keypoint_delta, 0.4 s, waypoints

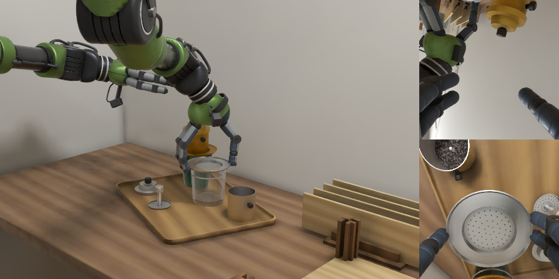R 1 432 1289, 0 100 0, -96 0 -29, 91, tips 0 -55 145, 12 53 146, -12 54 146. L -94 287 1417, 95 17 -28, 25 16 95, 68, tips 0 43 146, 12 -42 147, -12 -42 147. Base. Camera 532, 0 28 96, 100 -1 0

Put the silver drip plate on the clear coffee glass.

R500500501505501498496500498t500499500i500501500m500501500 L500499499501502505500501496t500500500i500499500m500499500 B500500500
